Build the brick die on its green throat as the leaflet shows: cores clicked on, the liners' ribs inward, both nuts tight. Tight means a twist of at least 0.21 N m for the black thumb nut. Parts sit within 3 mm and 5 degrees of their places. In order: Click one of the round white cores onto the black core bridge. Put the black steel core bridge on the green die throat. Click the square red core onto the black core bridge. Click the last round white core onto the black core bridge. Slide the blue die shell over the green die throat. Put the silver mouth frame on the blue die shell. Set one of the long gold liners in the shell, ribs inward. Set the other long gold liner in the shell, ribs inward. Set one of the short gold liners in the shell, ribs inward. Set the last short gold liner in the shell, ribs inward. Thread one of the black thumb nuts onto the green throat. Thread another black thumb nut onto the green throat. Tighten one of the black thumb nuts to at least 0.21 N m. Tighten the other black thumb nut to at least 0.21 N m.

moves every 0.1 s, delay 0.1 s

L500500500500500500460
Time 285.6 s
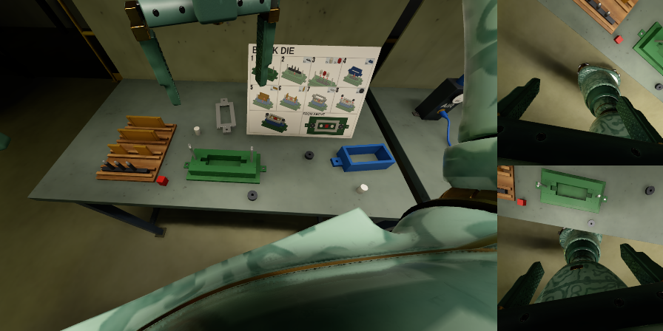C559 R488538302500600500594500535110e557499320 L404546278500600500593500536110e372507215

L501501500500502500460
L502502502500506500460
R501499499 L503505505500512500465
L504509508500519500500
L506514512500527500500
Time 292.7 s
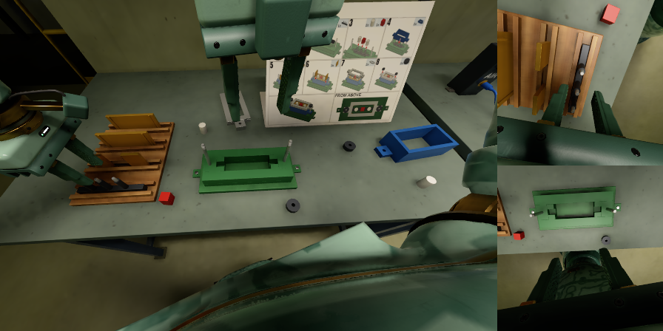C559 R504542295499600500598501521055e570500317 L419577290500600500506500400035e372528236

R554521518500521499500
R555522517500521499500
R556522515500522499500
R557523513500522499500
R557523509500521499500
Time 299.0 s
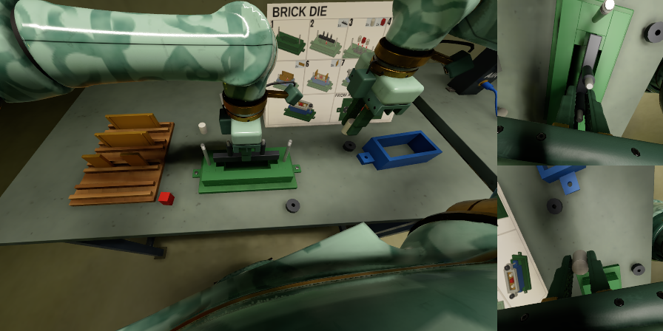C559 R554570317500600500507500400021e621533295 L497583307500600500506500400014e429521282

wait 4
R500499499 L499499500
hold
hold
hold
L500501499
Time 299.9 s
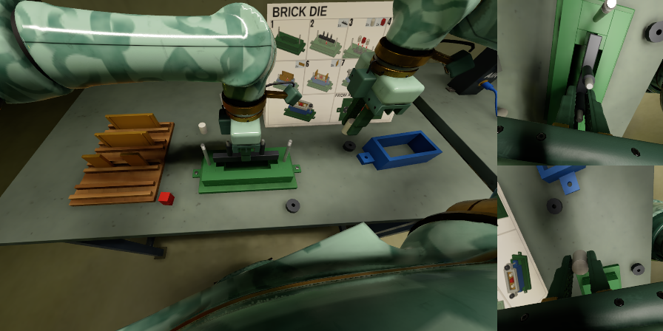C559 R554570317500600500507500400021e621533295 L496583307500600500506500400014e429522282

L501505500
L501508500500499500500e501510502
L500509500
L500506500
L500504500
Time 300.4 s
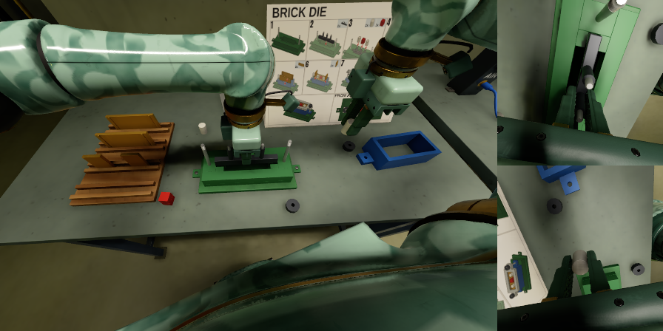C559 R554571317500600500507500400021e621533295 L496588307500600500507500400014e429525283

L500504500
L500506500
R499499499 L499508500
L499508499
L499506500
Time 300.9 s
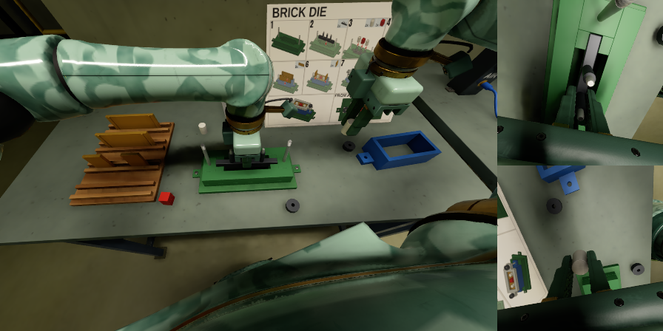C559 R554570317500600500507500400021e621533295 L497592308500600500507500400014e429528283

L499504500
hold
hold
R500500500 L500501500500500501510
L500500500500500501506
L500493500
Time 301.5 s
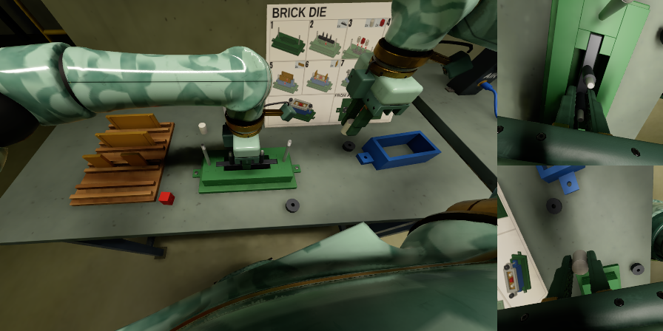C559 R554570317500600500507500400021e621533295 L496593308500600500507500400021e429530284

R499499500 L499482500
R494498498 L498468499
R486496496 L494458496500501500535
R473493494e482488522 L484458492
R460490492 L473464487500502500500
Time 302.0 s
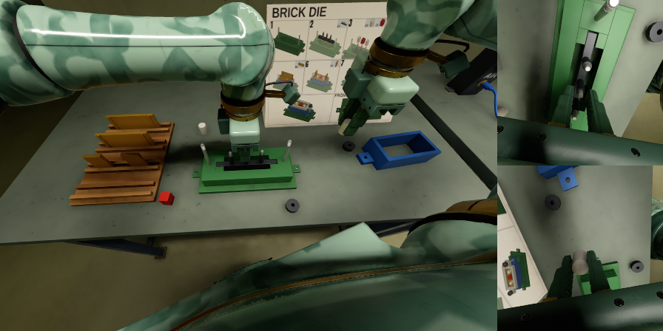C559 R551570316500600500507500400021e619532298 L495581307500600500507500400027e428521282

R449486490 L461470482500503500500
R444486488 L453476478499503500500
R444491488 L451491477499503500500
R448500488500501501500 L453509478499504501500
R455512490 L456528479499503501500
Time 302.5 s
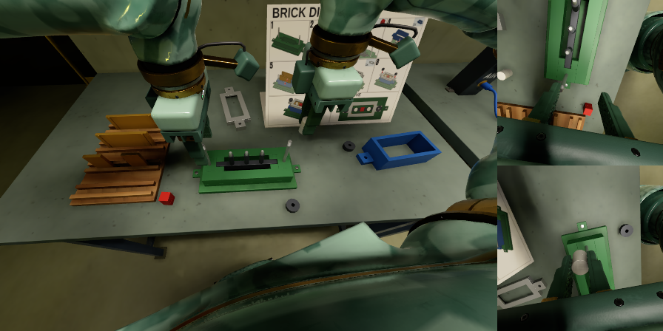C559 R524564311501600500507500400021e595524317 L474567297501600501502501400055e407512271

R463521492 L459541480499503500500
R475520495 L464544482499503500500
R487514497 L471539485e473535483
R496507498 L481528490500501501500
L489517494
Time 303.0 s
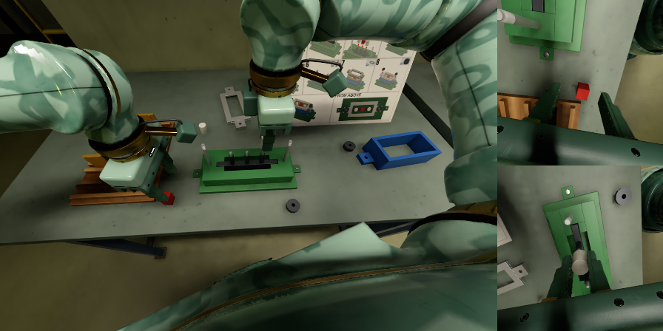C559 R507572307501600500506500400021e577527325 L454586287501600500497500400055e387528260

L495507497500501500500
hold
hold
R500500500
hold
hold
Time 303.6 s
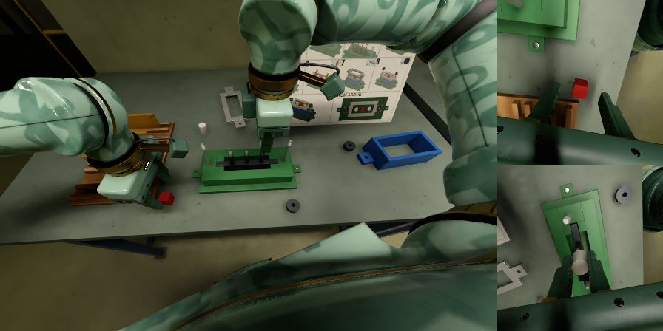C559 R507573307500600500506500400021e576528325 L451591286500600500496500400055e384532257

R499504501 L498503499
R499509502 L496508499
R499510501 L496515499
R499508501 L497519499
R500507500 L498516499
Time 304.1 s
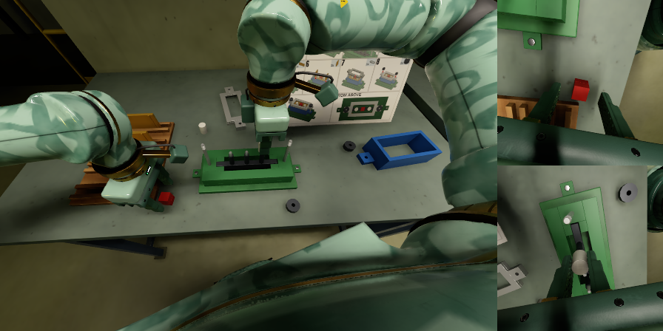C559 R506576307500600500506500400021e576530325 L449596286500600500496500400055e383535256

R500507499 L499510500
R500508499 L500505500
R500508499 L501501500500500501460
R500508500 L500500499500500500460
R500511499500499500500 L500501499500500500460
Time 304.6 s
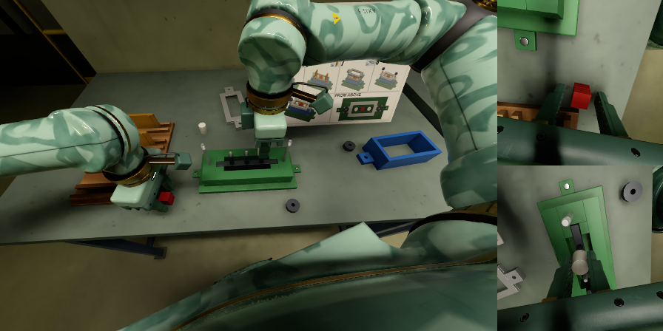C559 R506580308500600500506500400021e576532326 L449600286500600500496500400028e383539257

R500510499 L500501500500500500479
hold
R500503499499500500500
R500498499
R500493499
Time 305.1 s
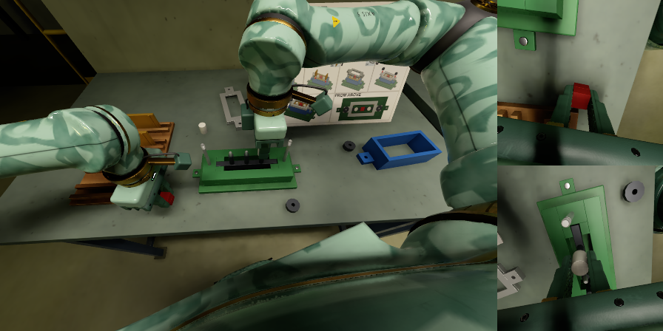C559 R506580308500600500506500400021e576532326 L449600286500600500496500400021e383539257

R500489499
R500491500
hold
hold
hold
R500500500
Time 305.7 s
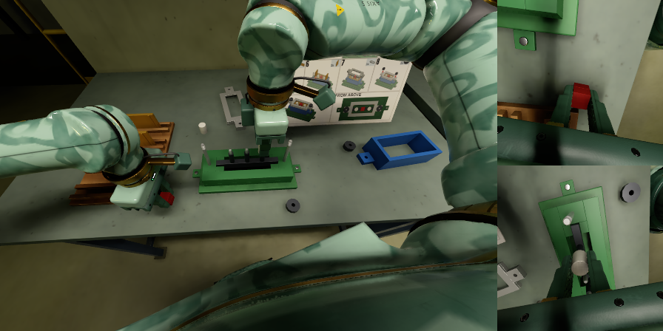C559 R506578308500600500506500400021e576531325 L449600285500600500496500400021e383539256

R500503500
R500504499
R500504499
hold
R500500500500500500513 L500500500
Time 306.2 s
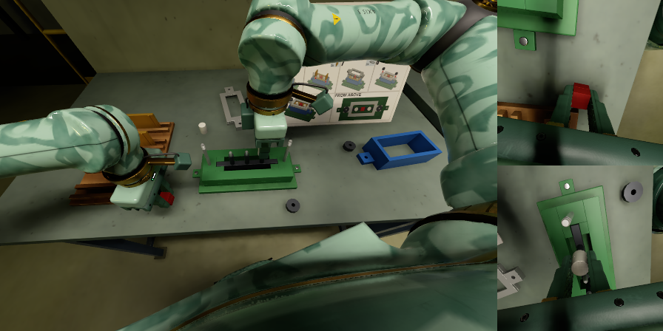C559 R506580308500600500506500400021e576532326 L449600286500600500496500400021e383539257

R500499500 L500494500
R500497500 L503486501
R501492499 L512473505500499500500
R503485499 L522463509500498500500
R511476501 L533457514500498500500
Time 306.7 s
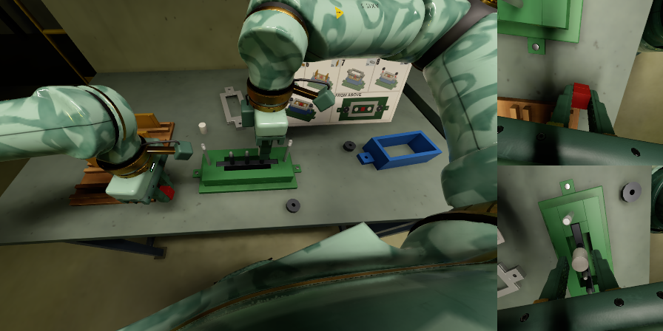C559 R506577308500600500506500400034e576531325 L452591287500600500497500400021e385534258

R522470504500499500540 L540456517500497500500
R539477506500499500540 L544456518500497500500
R553487508500498500540 L546460519501497500500
R560496509500498500536 L550475521501497500500
R562502510500498499500 L553491522501497500500e553495523
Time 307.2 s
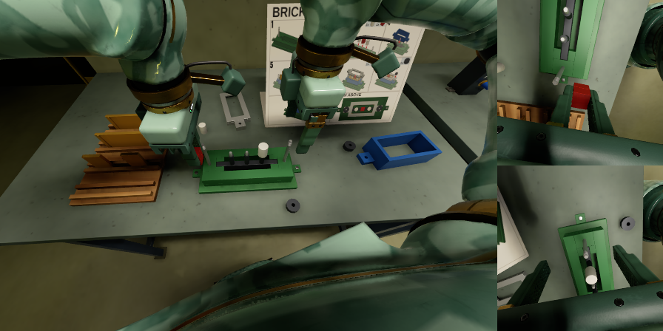C559 R526567311499600500509500400105e594525318 L475569298499600500502500400021e405514271

R563508510500498499500 L549506521501496500500
R562511509500498499500 L541514517501497499500
R562512509500498499500 L527515511501498499500
R561512510500498499500 L513513506
R562511510500498499500 L504508502
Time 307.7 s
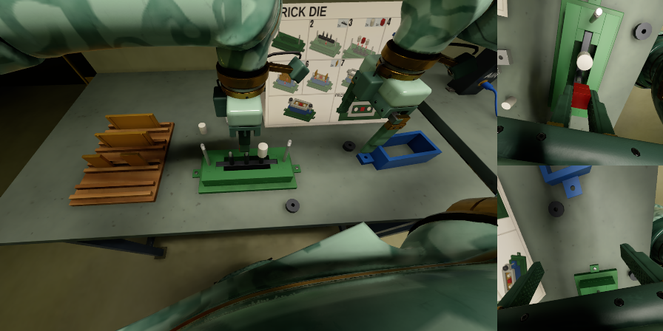C559 R559572317499600500513500401110e623533292 L496573307499600500507500400021e429515280

R563510510500498498500
R563509510500498498500
R563510510500498498500e510510464
R563511510500498498500e506507470
R561511510500498499500e504504476
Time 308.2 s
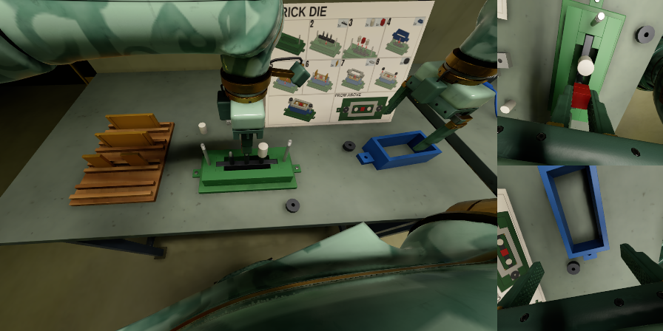C559 R594577323499600500516500401110e633541267 L497574307499600501507501400021e430516281

R556511509500498499500e502500484
R547511507500498498500e501499490
R532509505
R518507503
R508504501
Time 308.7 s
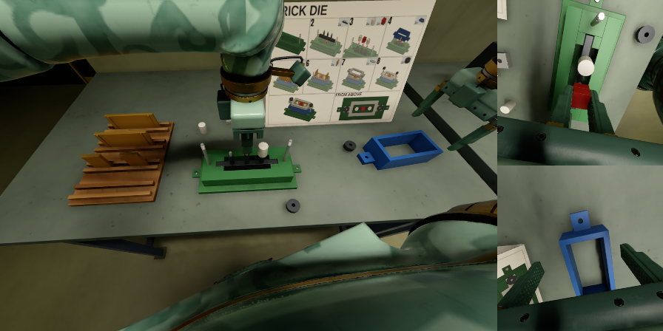C559 R618582327499600500519500402110e635541258 L497574307499600500507501400021e430516281

hold
hold
hold
L500503500
L500506500
L500507500
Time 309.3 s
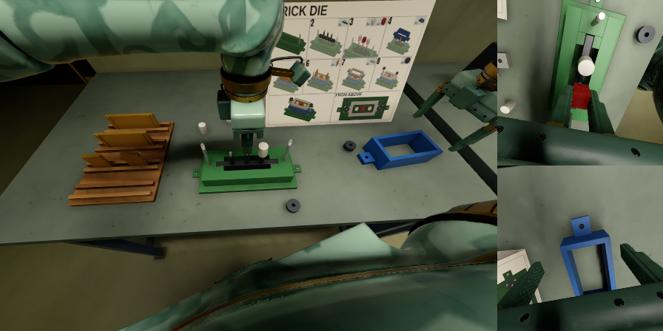C559 R619583328500600500519500402110e635541258 L497574307499600501507501400021e430517281

L500506500
L500506500
L500507500
L500508499
L500508499
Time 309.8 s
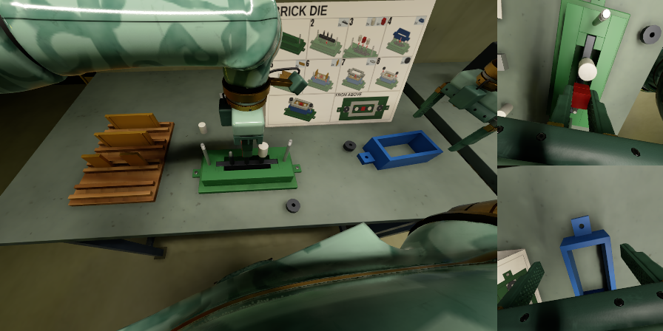C559 R619583328500600500519500402110e635541258 L497578307499600500507500400021e430519282

L499508500
L499511500
L500511500
L500510500
L500505500
